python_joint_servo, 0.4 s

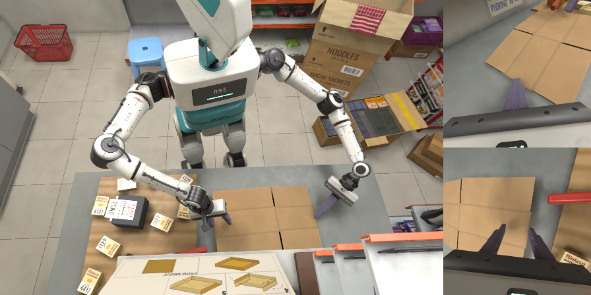R joints 106 33 -125 96 99 -43 71, 534 -111 66, 22 28 -94, -19 -93 -32, 62. L joints 51 48 -56 54 118 -61 -77, 610 302 17, 35 -68 -64, -87 -50 5, 0. Torso joints 354. Base. Camera 733 -180 1124, -44 14 -89, 29 96 1
right.servo_j([1.846, 0.575, -2.181, 1.679, 1.730, -0.743, 1.241])
right.gripper.move(0.062)
left.servo_j([0.896, 0.845, -0.972, 0.950, 2.064, -1.073, -1.338])
left.gripper.move(0.000)
torso.move(0.354)
base.move(0.000, 0.000, 0.000)

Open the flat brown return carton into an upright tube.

right.servo_j([1.966, 0.596, -2.130, 1.752, 1.747, -0.808, 1.309])
right.gripper.move(0.060)
left.servo_j([0.875, 0.845, -0.975, 1.028, 2.057, -1.037, -1.290])
